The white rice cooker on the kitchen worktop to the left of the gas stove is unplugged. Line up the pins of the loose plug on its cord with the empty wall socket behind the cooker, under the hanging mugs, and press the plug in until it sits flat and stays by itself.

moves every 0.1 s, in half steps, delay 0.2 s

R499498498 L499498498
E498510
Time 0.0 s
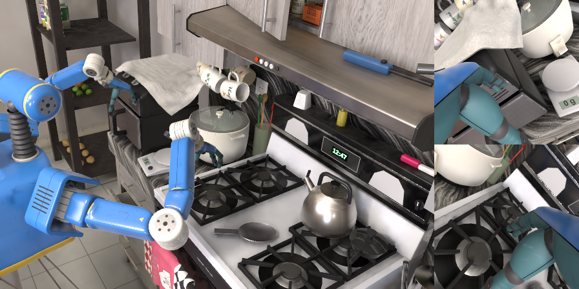C530 R496710565500600500576500565096t515488623i521606624m504606625e473701475 L409695657500600500424500435096t515512623i521394624m504394625e321688665

E493535
L497496500 E487564
R497496500 E483583
E484579
E489554
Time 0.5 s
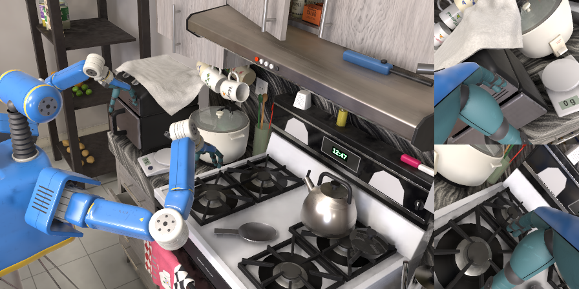C530 R497710565500600500576500565096t515488623i521606624m504606625e473701475 L409695657500600500424500435096t515512623i521394624m504394625e321688665

hold
hold
hold
hold
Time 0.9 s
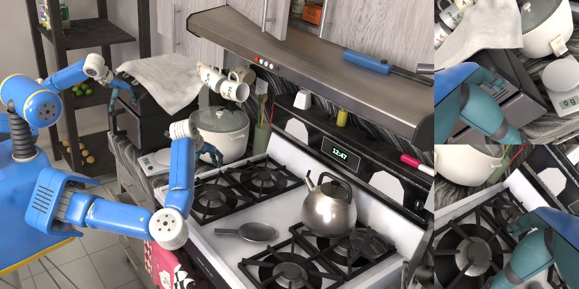C530 R496710565500600500576500565096t515488623i521606624m504606625e473701475 L409695657500600500424500435096t515512623i521394624m504394625e321688665

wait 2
E499498
E495482
E489453
E481418
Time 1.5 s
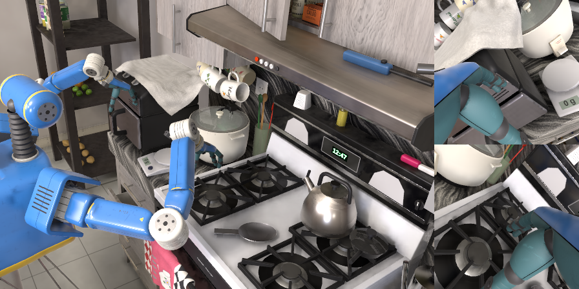C530 R496710565500600500576500565096t515488623i521606624m504606625e473701475 L409695657500600500424500435096t515512623i521394624m504394625e321688665

E475390
E471377
E472382
E478405
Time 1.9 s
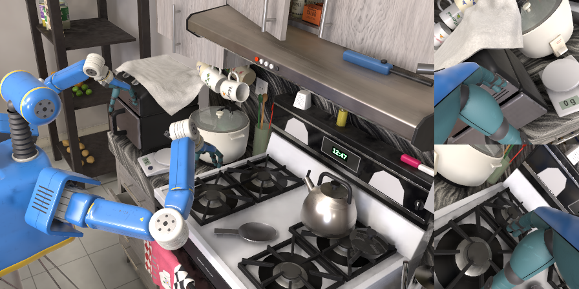C530 R496710565500600500576500565096t515488623i521606624m504606625e473701475 L409695657500600500424500435096t515512623i521394624m504394625e321688665

E486440
hold
hold
hold
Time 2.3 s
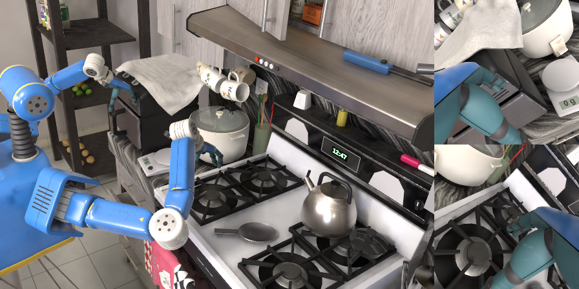C530 R496710565500600500576500565096t515488623i521606624m504606625e473701475 L409695657500600500424500435096t515512623i521394624m504394625e321688665

hold
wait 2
R506492492505512496500t500505501i500495501m500494500 L497498498
R516486484509524494500t500512501i500488501m500488500 L492498497
R527478475514540490500t500510501i500486501m500488500 L488498496
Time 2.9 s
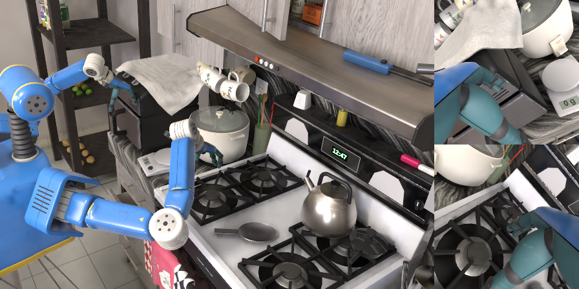C530 R497710565500600500576500565096t515488623i521606624m504606625e473700475 L409695657500600500424500435096t515512623i521394624m504394625e321688665

R535472468518552488500t500513500i500488500m500488500 L485496494
R539470462523564485500t500512500i500490500m500488500 L482498494
R540470457526570484500t500508501i500496500m500497500 L479498492
R532474454526572487500t500504500i500497500m500496500 L474498491
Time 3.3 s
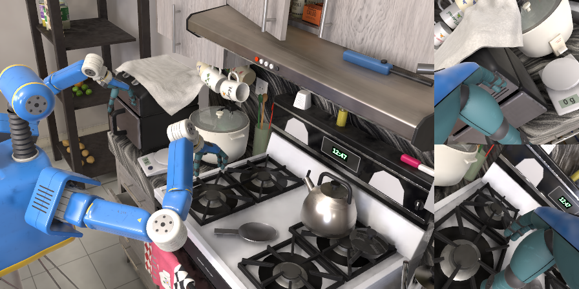C530 R503706560507599509591490540074t515502624i521590626m504592625e471698471 L407695656500600500424500435096t515512623i521394624m504394625e319688665

R526476450529572491500t500508500i500496500m500498500 L470496491
R516480447532572493500t501520498i500488499m500492499e492480484 L467498491
R506486443532570496500t500503500i500497500m500498500e485460477 L464498492
R495490442534570500500t500495500i500502500e479448470 L462498488
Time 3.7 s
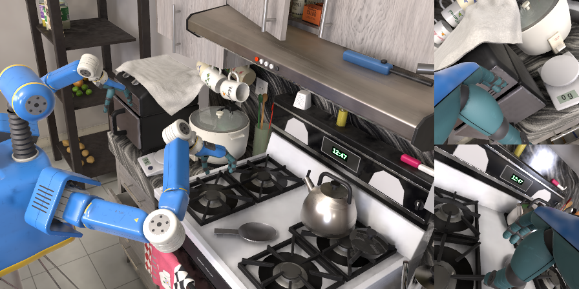C530 R510702552522595520597479491059t515511625i521584626m504586625e470695468 L402695655500600500424500435096t515512623i521394624m504394625e314687664

R486494441538568502500e475446473 L459496488
R479500443538568505500e475452473 L456496486
R473506449540566506500e478460479 L455496488
R468510455542566510500e483472483 L454498485
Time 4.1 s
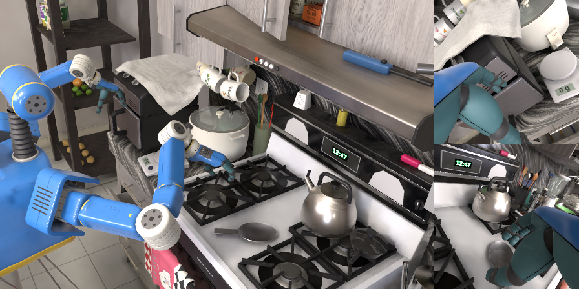C530 R510700543532590528585485450057t515512625i521583625m504584625e466688463 L396695653500600500424500435096t515512623i521394624m504394625e308686663

R463514462543564511500e483476486 L453498486
R459518471545564512500e488482489 L453498486
R456520479547562514500 L450498487
R455522488548562515500 L450498487
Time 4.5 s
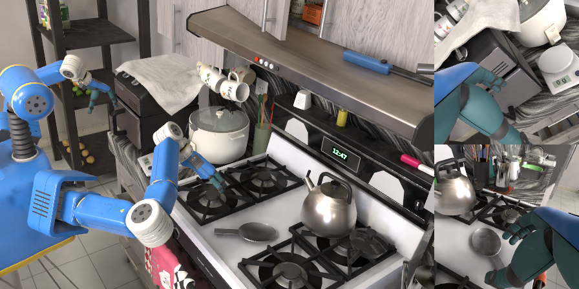C530 R505702534542583536556508417059t515510625i521584625m504585625e462681459 L388695651500600500424500435096t515512623i521394624m504394625e298684660

R453522496550558516500 L450498487
R455520505547554516500 L454496485e406410394
R459516510544548517500 L457496484e412392369
R460516515544546517500 L457494484e430408371
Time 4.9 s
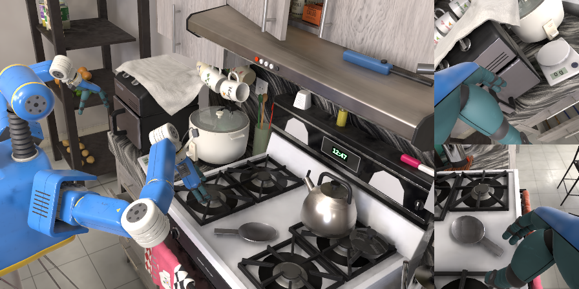C530 R497707532550575543518539410059t515510625i521584625m504585625e460680456 L379695649500600500424500435096t515512623i521394624m504394625e284678651

R459516523549548518500 L457496484e445448397
R457514536554548521500 L457498489
R458508546557550523500 L454500489
R458502551559548525500 L454498489
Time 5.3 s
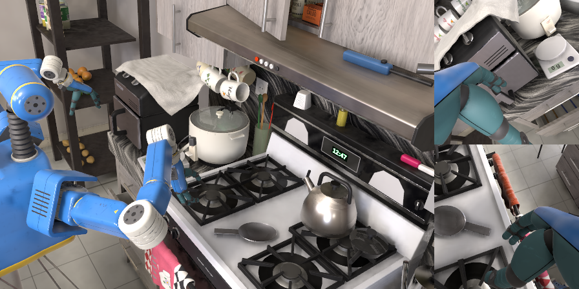C530 R488710536558566548481568429059t515510625i521584625m504585625e459679455 L370695645500600500424500435096t515512623i521394624m504394625e268660624

R462496557559546525500 L455496488
R467488560560542526500 L459496488e471520465
R471480565562540527500 L462498488e473530479
R475470566562538527500 L465498490e475534487
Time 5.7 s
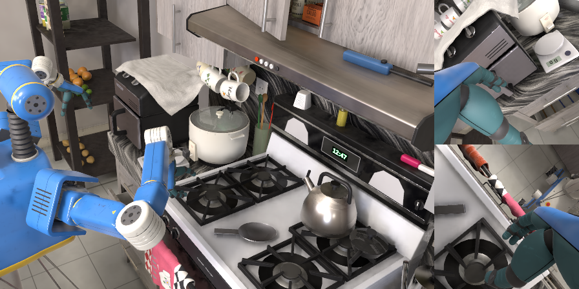C530 R481711547564556552452583470059t515510625i521584625m504585625e457679453 L362695643500600500424500435096t515512623i521394624m504394625e261661613

R480460567564536528500 L467498491e478526482
R485452563565534529500 L470498491e481522482
R490444559565532529500 L473498490e483522486
R493438554564528528500 L477498491e487522491
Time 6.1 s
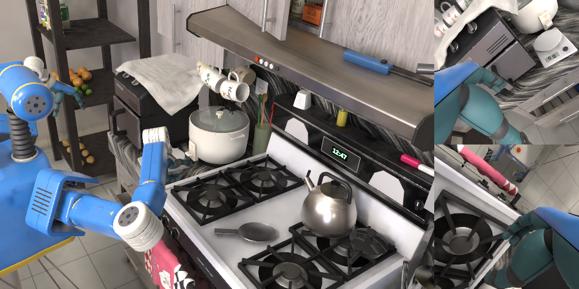C530 R477705560569546556436574518059t515510625i521584625m504585625e456678452 L356695642500600500424500435096t515512623i521394624m504394625e257667609

R496438551560526526500 L482498494e490520497
R497444545553522523500 L485498497e493516500
R497454535542516517500 L490498497e495514504
R498468523528510513500 Le497510505
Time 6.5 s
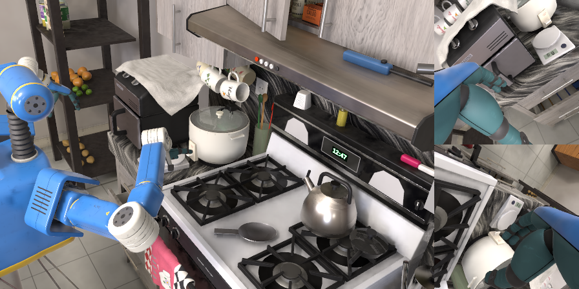C530 R476693570573536559432546557059t515510625i521584625m504585625e454677450 L352695640500600500424500435096t515512623i521394624m504394625e254671608

L497498498
R499492502504502501500
hold
hold
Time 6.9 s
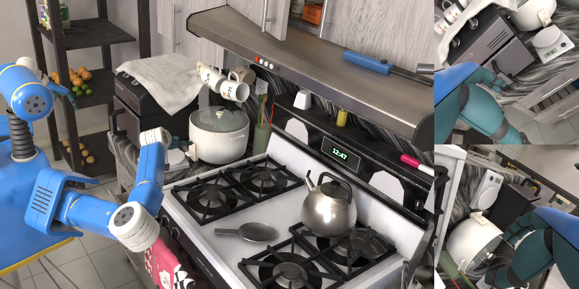C530 R476688574574532560433531567059t515510625i521584625m504585625e455677451 L351695640500600500424500435096t515512623i521394624m504394625e254672609

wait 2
R498496499 L498496499
L497494498
R497494498
hold
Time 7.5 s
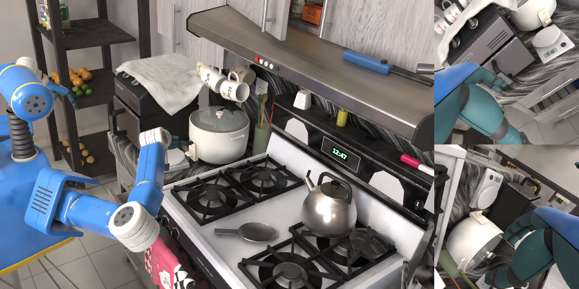C530 R476688574574531559433531567059t515510625i521584625m504585625e454677451 L351695640500600500424500435096t515512623i521394624m504394625e254672609

hold
hold
hold
B505505499
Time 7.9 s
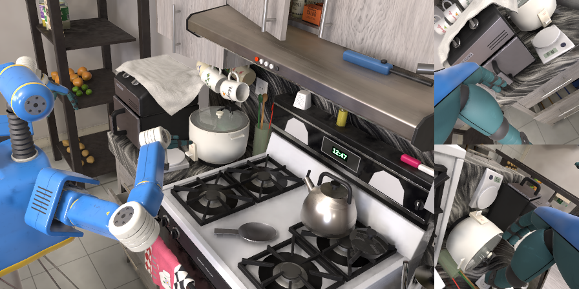C530 R476688574574531559433531567059t515510625i521584625m504585625e454677451 L351695640500600500424500435096t515512623i521394624m504394625e254672609

B513512498
B523522497
B532530497
B539537496
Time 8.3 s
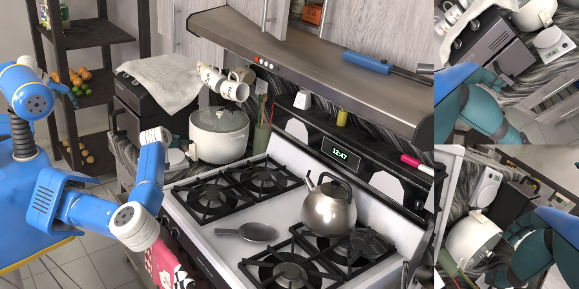C530 R477687576574531559433531568059t515510625i521584625m504585625e455677453 L352694642500600501424500435096t515512623i521394624m504394625e255672612

B544541495
B548544494
R499498502 B548545494
B546543494
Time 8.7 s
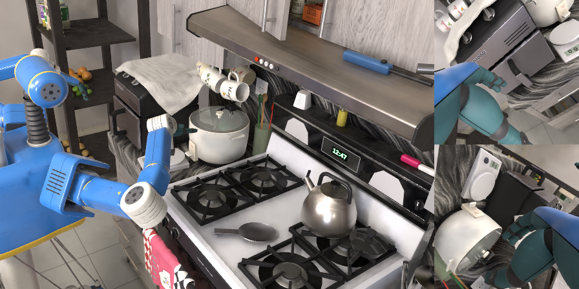C530 R480688599575531558434531568059t515510625i521584625m504585625e457678474 L355695667500600500423500436096t515512623i521394624m504394625e258672633

B543540495
B539535496
B531529497
B523522497
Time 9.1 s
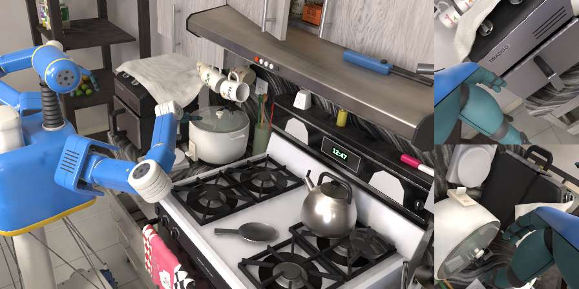C530 R485688627576531557435531569059t515510625i521584625m504585625e459677503 L361695697500600499422500438096t515512623i521394624m504394625e264672667

B513513498
R498496484
hold
hold
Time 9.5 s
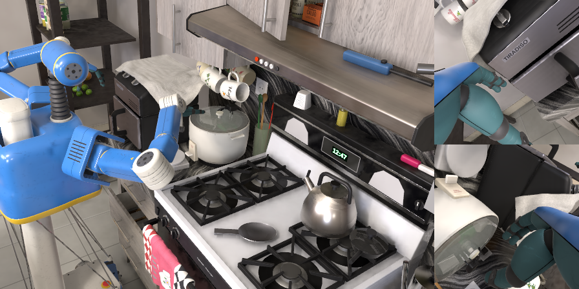C530 R486688636576532556436532570059t515510625i521584625m504585625e459677511 L363695706500600499421499438096t515512623i521394624m504394625e266672677

hold
hold
hold
hold
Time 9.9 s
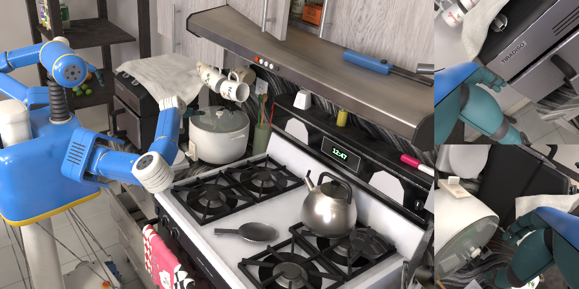C530 R486688633576531556436531570059t515510625i521584625m504585625e459677511 L363695704500600500421500438096t515512623i521394624m504394625e266672677

hold
hold
hold
hold
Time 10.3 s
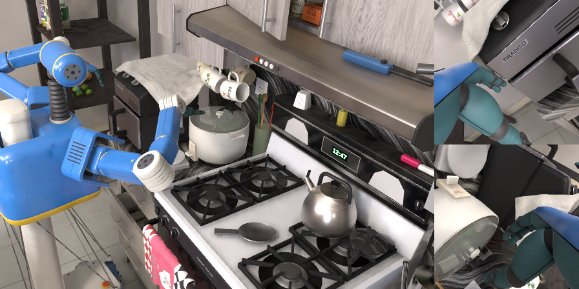C530 R486688634576531556436531570059t515510625i521584625m504585625e459677511 L363695705500600500421500438096t515512623i521394624m504394625e265672677

Rt514510500i500509500m500502500
Rt514512500
Ri500508500
hold
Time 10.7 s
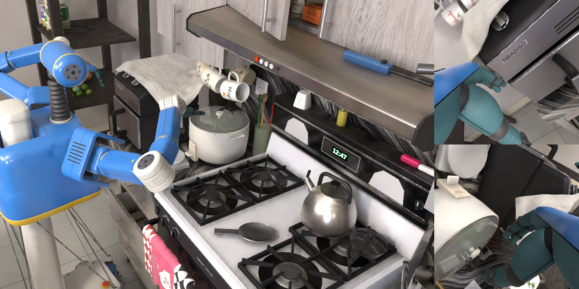C530 R486688634576531556436531570058t522513625i521588626m504585625e459677511 L363695704500600500421500438096t515512623i521394624m504394625e265672677

hold
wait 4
R506498513503500499500
R513500528506502499500
R523504549511504498500
